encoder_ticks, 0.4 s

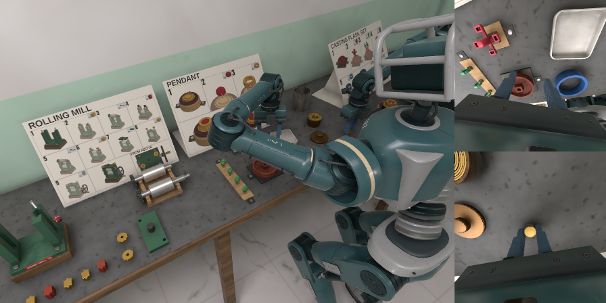R joints 132 40 -128 136 -72 63 81, 305 -153 24, 0 -1 -100, -1 -100 1, 23. L joints 116 46 -106 111 -67 96 33, 383 200 85, -15 10 -98, -50 -87 -1, 56. Torso joints 249. Base. Camera -256 700 748, 66 -34 -67, -50 -87 -6
3554,2500,589,3591,1228,2768,2970,23,3370,2568,844,3316,1286,3135,2421,56,249,0,0,2048

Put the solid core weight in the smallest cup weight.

3571,2507,604,3590,1255,2786,2960,1,3370,2569,844,3317,1286,3135,2421,56,249,0,0,2048
